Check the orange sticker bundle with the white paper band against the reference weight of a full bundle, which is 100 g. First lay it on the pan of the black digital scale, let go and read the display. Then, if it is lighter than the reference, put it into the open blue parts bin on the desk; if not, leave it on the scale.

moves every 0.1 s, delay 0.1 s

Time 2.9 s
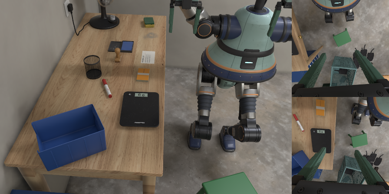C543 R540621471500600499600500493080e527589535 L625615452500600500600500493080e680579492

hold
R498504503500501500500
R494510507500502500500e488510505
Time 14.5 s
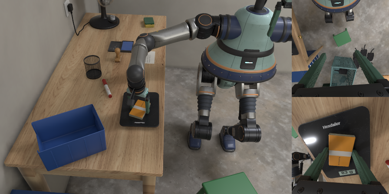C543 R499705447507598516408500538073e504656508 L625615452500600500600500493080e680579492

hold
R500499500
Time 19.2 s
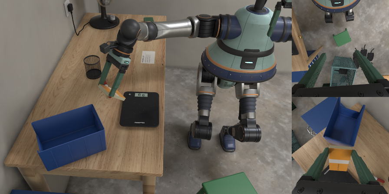C543 R464654421454583468442500581061e507638501 L625615452500600500600500493080e680579492

R457496473488512518500
R458497473491510515500
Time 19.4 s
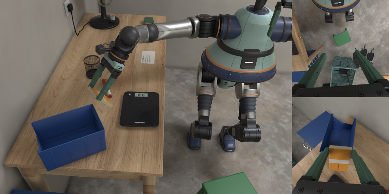C543 R454653415440573466450500587061e508639497 L625615452500600500600500493080e680579492

R463500476495507510500
R469503480497503506500
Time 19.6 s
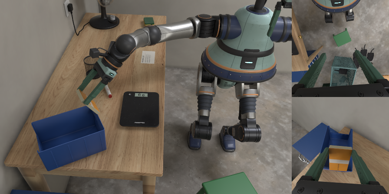C543 R445653410433567467456500590061e512638491 L625615452500600500600500493080e680579492

R478506486
R486508492
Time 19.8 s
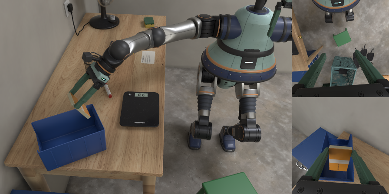C543 R440654407431565467456500590061e516636485 L625615452500600500600500493080e680579492

R494506496
hold
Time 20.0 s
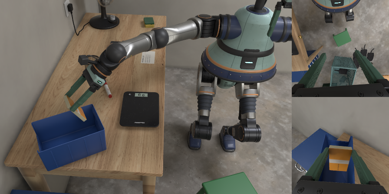C543 R438655406431564466456500590061e518636483 L625615452500600500600500493080e680579492

hold
hold
hold
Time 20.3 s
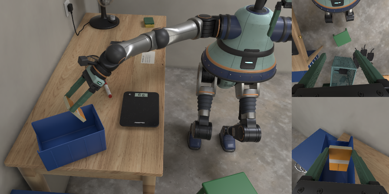C543 R438655406431564467456500590061e518636483 L625615452500600500600500493080e680579492

hold
R500507500
R501514499500501500500
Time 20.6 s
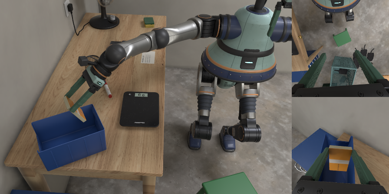C543 R438656406431565467456500590061e518636483 L625615452500600500600500493080e680579492

R501523498
R501532499
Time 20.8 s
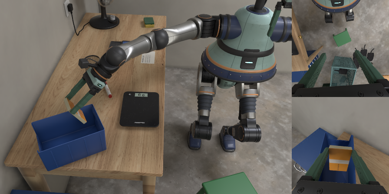C543 R439660405431564467457500590061e517639484 L625615452500600500600500493080e680579492

R500539500
R500543500
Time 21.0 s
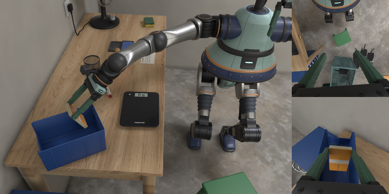C543 R439667405431564467457500590061e515644486 L625615452500600500600500493080e680579492

R501541500
R500535501
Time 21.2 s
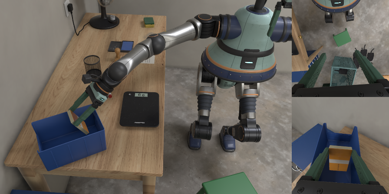C543 R439675405431564467457500590061e514646487 L625615452500600500600500493080e680579492

R500526500
R500519500
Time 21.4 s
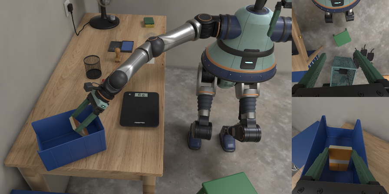C543 R439684405431564467457500590061e514651488 L625615452500600500600500493080e680579492

R501514500
R500510500
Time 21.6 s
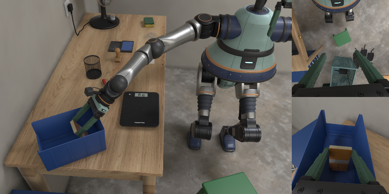C543 R439688405431564467457500590061e514652488 L625615452500600500600500493080e680579492

R500505500
hold
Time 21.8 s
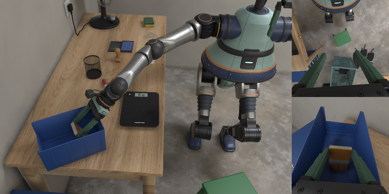C543 R439689405431564467457500590061e514652488 L625615453500600500600500493080e680579492

hold
R500501500500500500500
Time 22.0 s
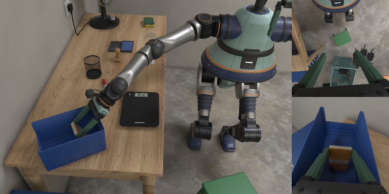C543 R439689405431564467457500590061e514652488 L625615453500600500600500493080e680579492

hold
hold
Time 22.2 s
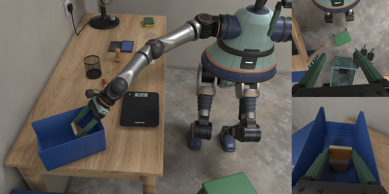C543 R439689405431564467457501590061e514652488 L625615452500600500600500493080e680579492

hold
R500500500
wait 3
R500500500500500500512
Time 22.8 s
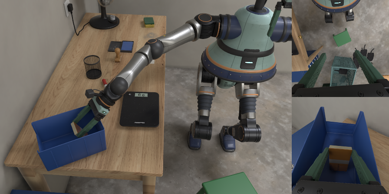C543 R439689405431564467457501590061e514652488 L625615452500600500600500493080e680579492

hold
hold
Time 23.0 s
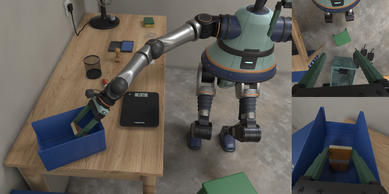C543 R439689405431564467457501590072e514652488 L625615452500600500600500493080e680579492

hold
R501500501
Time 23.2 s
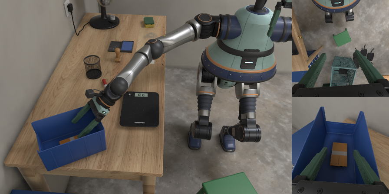C543 R439689405431564467457501590073e514652488 L625615452500600500600500493080e680579492

R505498503501500500500
R510494505
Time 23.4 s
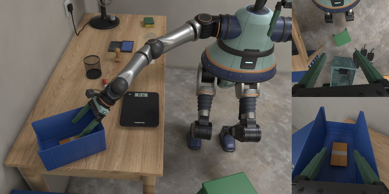C543 R440689406431564467457500590073e513652490 L625615452500600500600500493080e680579492

R516486508
R522480511
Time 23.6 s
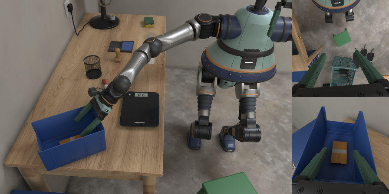C543 R443686407431564467457500590073e510652494 L625615452500600500600500493080e680579492

R528474514
R531470516
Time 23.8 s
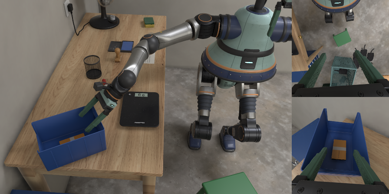C543 R449680410431564467457500590073e507650499 L625615452500600500600500493080e680579492

R531468519
R530468521500500499507
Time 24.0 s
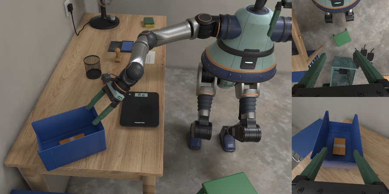C543 R456673414430564467457500590073e505649504 L625615452500600500600500493080e680579492

R528467523
R526468523
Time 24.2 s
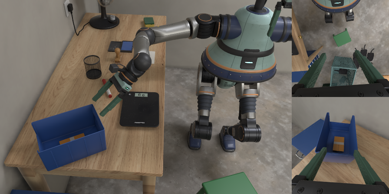C543 R463666419431564467457500590080e504647508 L625615452500600500600500493080e680579492

R523472521501501500500
R518477517
